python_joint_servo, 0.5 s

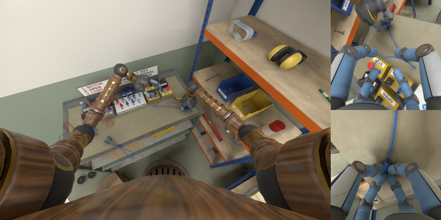R joints 51 40 -90 96 40 -94 92, 620 -180 38, 0 0 -100, 64 -77 0, 9, tips 0 -18 178, 17 3 178, 0 11 175, -11 -1 174. L joints 50 37 -68 97 75 -85 32, 667 70 217, 0 -71 -71, -100 0 0, 57, tips 0 39 179, 38 0 179, 0 -38 179, -39 0 179. Torso joints 571. Base. Head 0 60. Camera 104 0 918, 50 0 -87, 0 -100 0
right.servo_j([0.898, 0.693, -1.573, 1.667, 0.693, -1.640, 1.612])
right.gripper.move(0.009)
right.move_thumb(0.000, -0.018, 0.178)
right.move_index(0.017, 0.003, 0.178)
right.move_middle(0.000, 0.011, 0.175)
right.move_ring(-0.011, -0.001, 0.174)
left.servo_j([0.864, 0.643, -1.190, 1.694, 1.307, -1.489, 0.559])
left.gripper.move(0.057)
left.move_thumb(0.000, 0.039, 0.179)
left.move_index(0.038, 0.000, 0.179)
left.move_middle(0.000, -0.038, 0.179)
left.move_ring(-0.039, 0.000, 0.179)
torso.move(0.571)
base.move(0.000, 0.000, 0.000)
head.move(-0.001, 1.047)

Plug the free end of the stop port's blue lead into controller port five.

right.servo_j([0.935, 0.699, -1.427, 1.780, 0.928, -1.653, 1.536])
right.gripper.move(0.000)
right.move_thumb(0.000, -0.010, 0.173)
right.move_index(0.005, -0.004, 0.171)
right.move_middle(0.000, 0.003, 0.171)
right.move_ring(-0.007, 0.000, 0.172)
left.gripper.move(0.058)
left.move_index(0.039, 0.000, 0.179)
left.move_middle(0.000, -0.039, 0.178)
left.move_ring(-0.039, 0.000, 0.178)
head.move(0.001, 1.048)
